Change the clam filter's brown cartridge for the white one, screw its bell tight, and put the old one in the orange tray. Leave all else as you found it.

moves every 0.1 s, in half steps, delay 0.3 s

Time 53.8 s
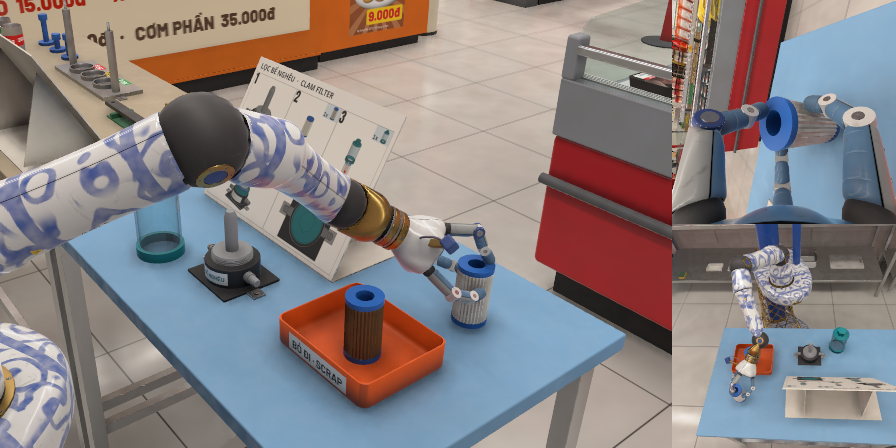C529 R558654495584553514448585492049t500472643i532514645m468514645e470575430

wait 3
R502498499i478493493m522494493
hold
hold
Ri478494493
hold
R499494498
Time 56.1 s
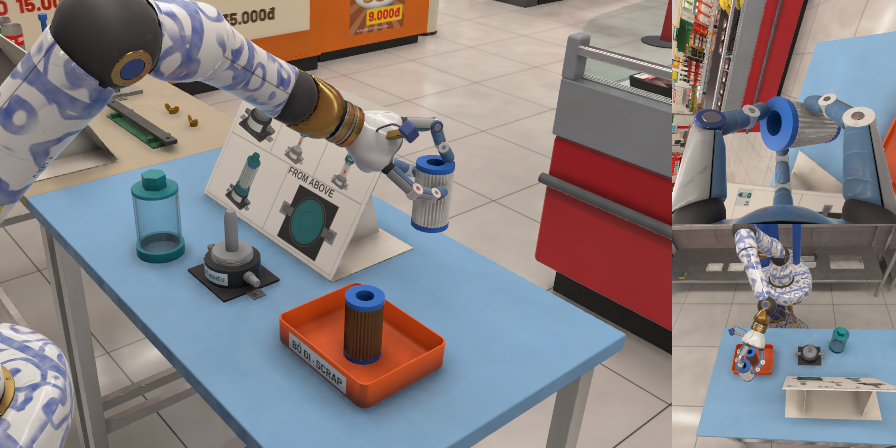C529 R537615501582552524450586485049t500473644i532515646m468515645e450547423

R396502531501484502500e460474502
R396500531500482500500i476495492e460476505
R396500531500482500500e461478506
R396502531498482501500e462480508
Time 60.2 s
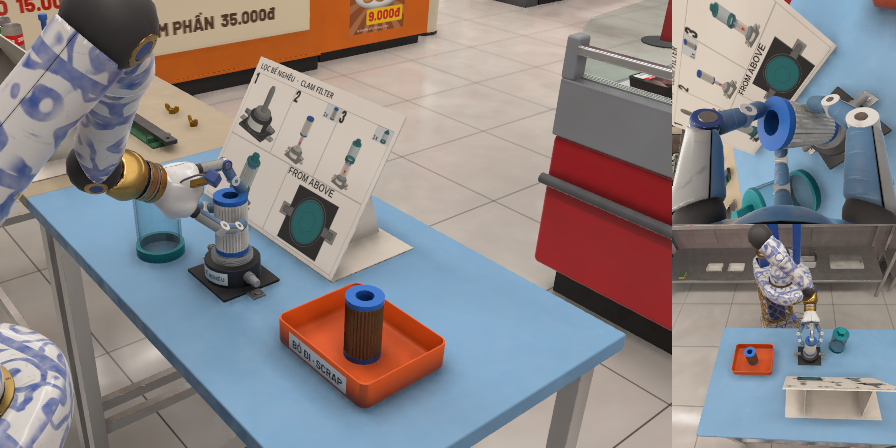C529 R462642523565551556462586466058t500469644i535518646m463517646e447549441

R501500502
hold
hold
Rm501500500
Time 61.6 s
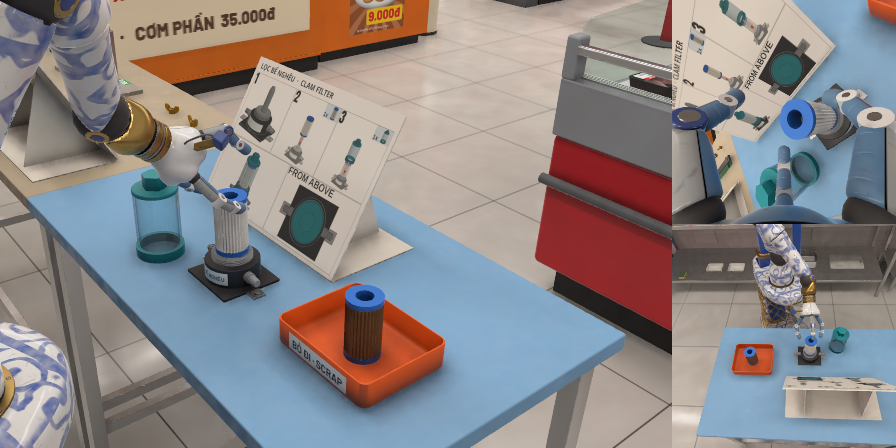C529 R461630522554565553455576453097t500443647i549528647m451528647e433535429

R465492526474484516500
R462498529472484516500
R459502529472482516500
R460502527474482516500
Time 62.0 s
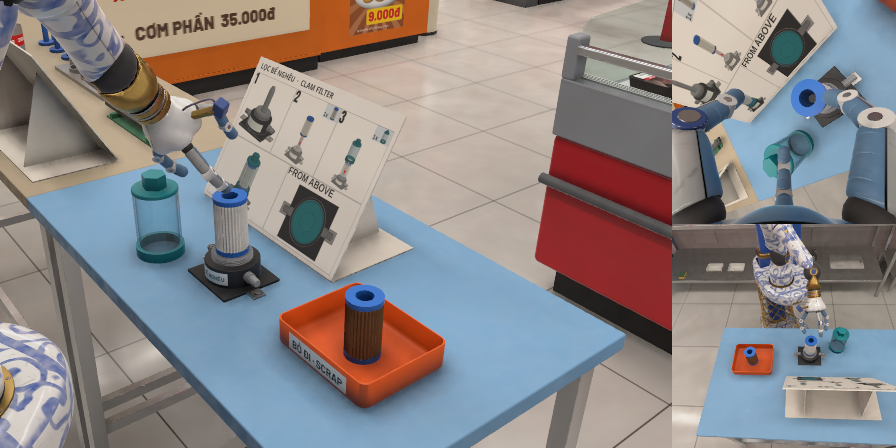C529 R455624525542577548453564439098t500443647i549528647m451528647e425531427

R460502530474482516500
R460502530473482514500
R460502530473482514500
R460502530474484516500
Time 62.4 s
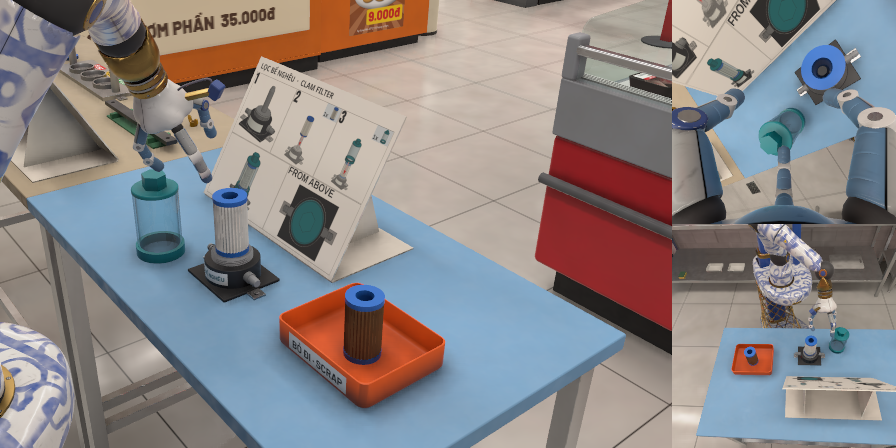C529 R445624531525591534456542420098t500443647i549528647m451528647e437539433

R460502530474484516500
R460502530475484513500
R462502526476484512500
R467502522479486512500
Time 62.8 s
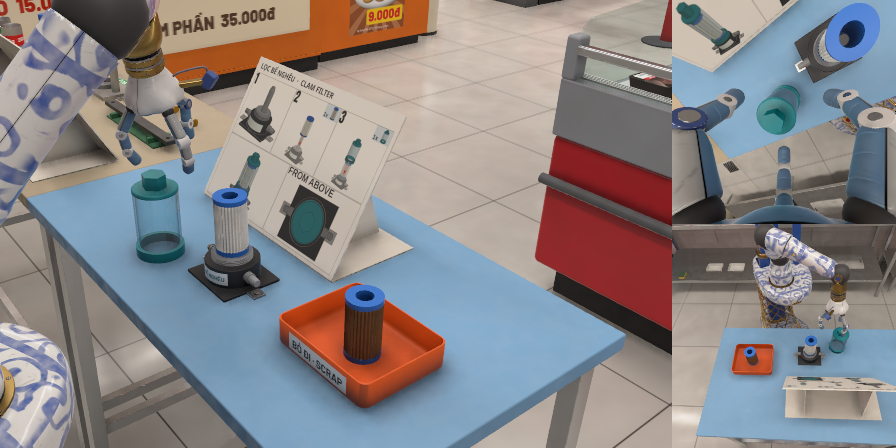C529 R435625538510598517464520409098t500443647i549528647m451528647e443548446

R480502514488492507500
hold
hold
hold
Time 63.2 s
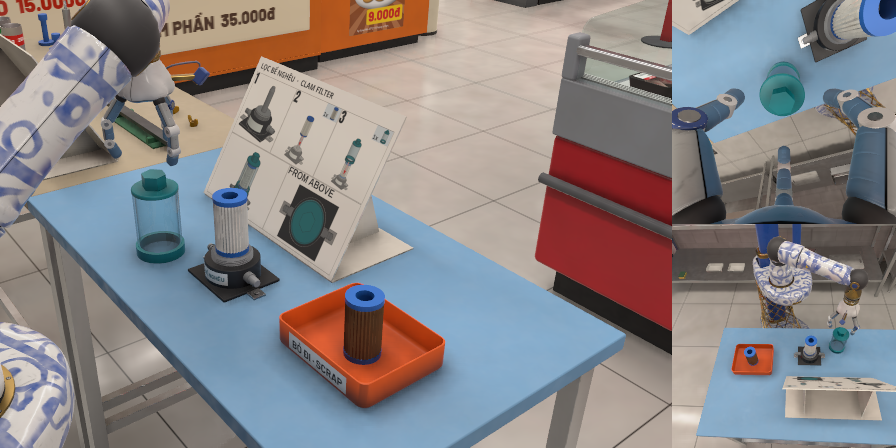C529 R427625543500600501474500403098t500443647i549528647m451528647e442558461

R500528500t500503500i498499500m502499500
R500556500t500504500i496497500m504498500
R498562501t500511499i487492499m513493499
R497558500t500500499i498499500m501499500e515524509
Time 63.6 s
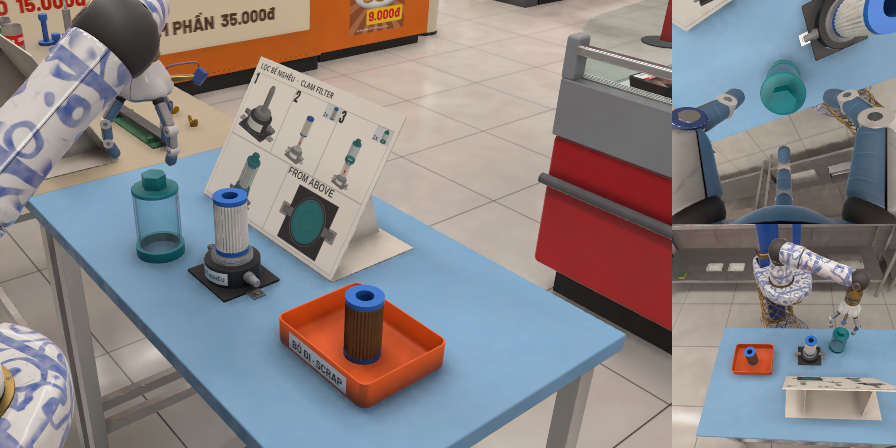C529 R427626543500600500474500403098t500443647i549528647m451528647e442559463

R499552498t500498500i502501500
R500544500
R500534500i503502500
R499526498500498500500
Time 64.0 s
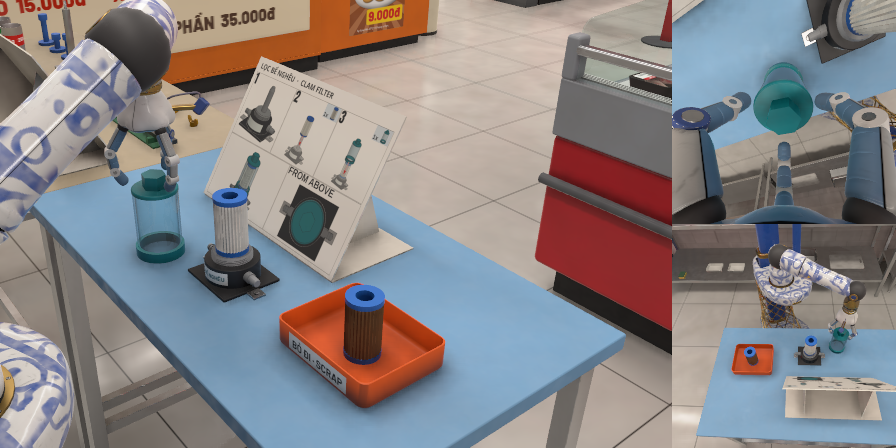C529 R427638543500600500474500403081t500450646i541524646m459524647e444563464

R500514500
R500504500
hold
Rt500503500i498499500m502499500
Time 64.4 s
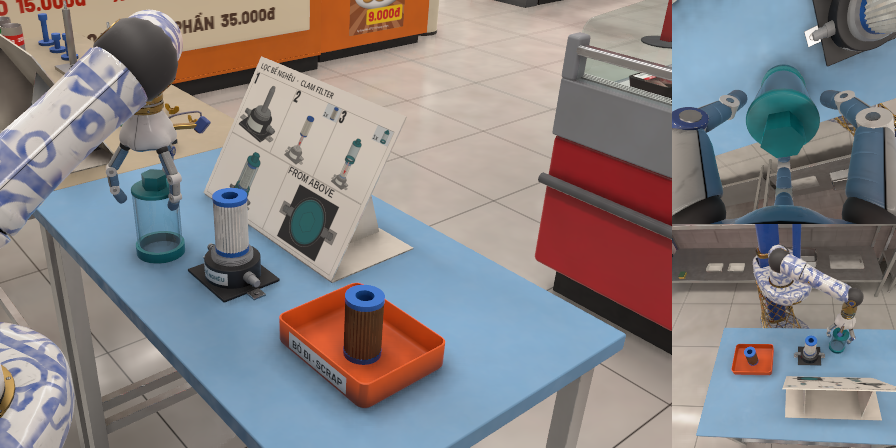C529 R427647543500600500475500403091t500446647i546527647m454527647e446566466

Rt500509500i493496500m507496500
Rt500512500i490494500m510494500
Rt500512500i490494500m510494500
Rt500501500i498499500m502499500
Rt500509498i487492497m513493497
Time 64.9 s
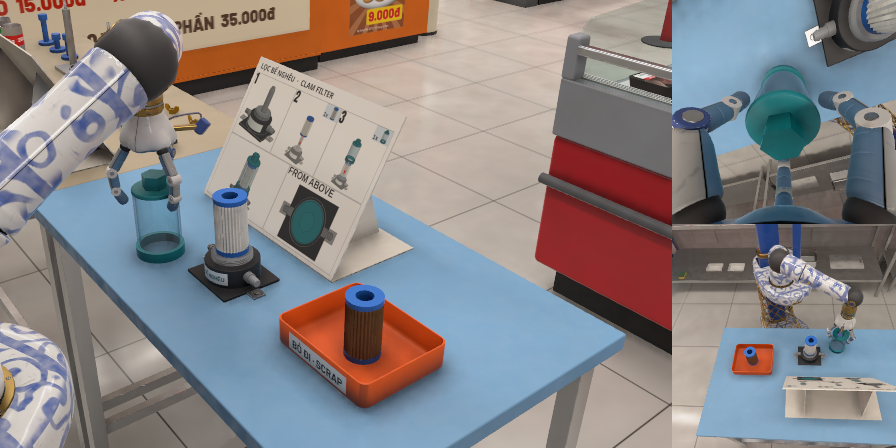C529 R427647543500600500475500403082t500451647i543525647m457525647e446566466

Rt500521494i473484491m526485491
Rt500528491i465480485m534480485
Ri466481486
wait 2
R500468500m533480486
R500436500
R499416498
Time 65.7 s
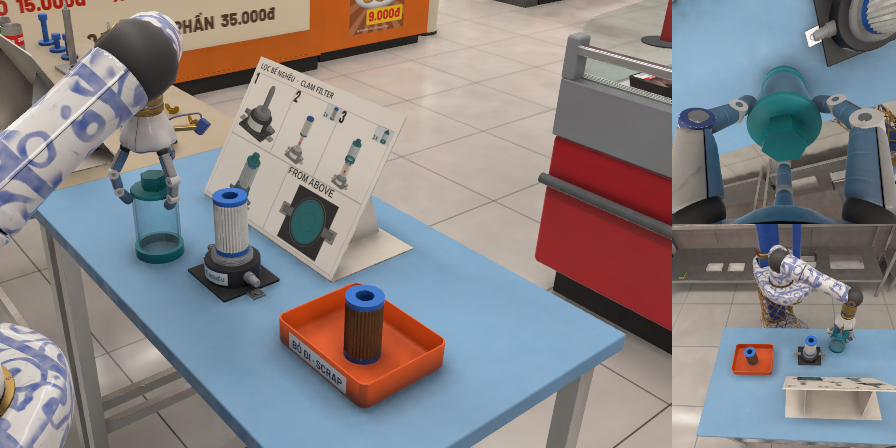C529 R427647543500600500475500403070t500457646i537522646m463522646e446566466

R500406500
R502398499
R503396497500502500500e482476494
R514400491500504500500
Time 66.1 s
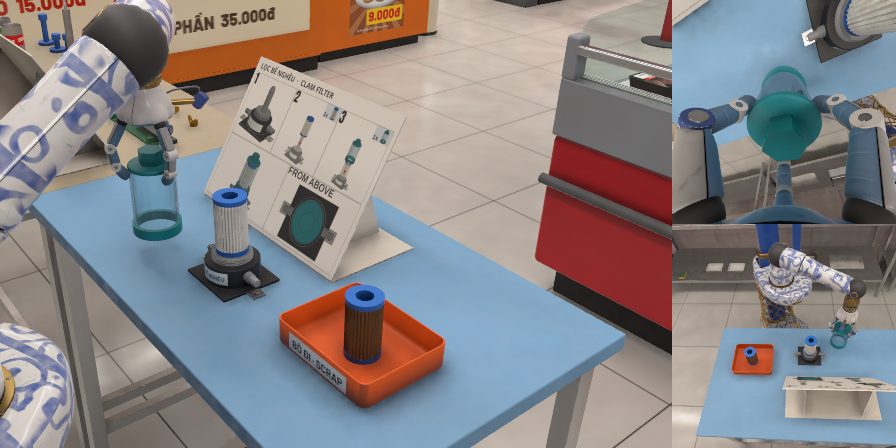C529 R426633543500600500475500403070t500457646i537522646m463522646e444562464

R528410484498506501500
R551430471497510500500i468480486
R569456461499512498500
R577476458500514500500
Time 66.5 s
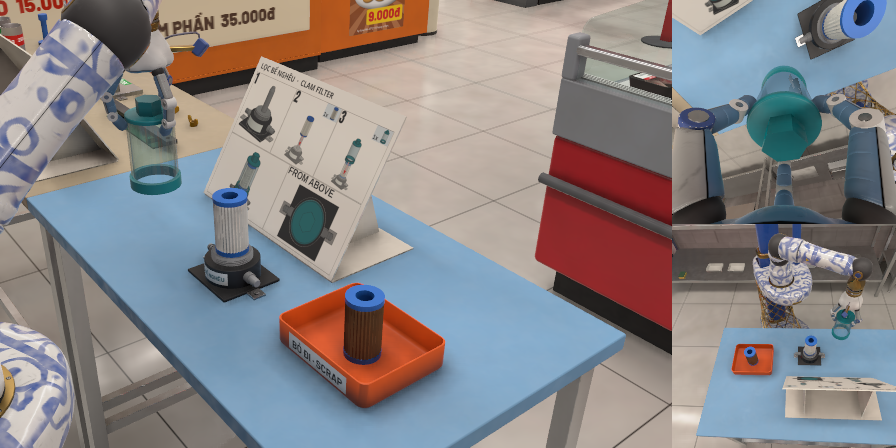C529 R429611542500600501473501404070t500457646i537522646m463522646e440556461

R574492457500514500500
R568500462499512498500
R560500466499510498500
R551500471500510500500e521504475
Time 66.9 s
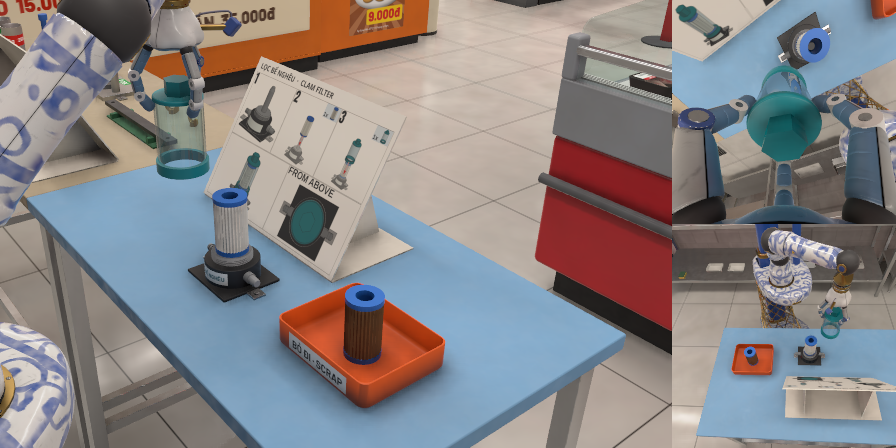C529 R444602533500600500464500407070t500457646i537522646m463522646e442552454

R545500473500510500500
R539500478500508500500
R530500483499506498500
R518500490
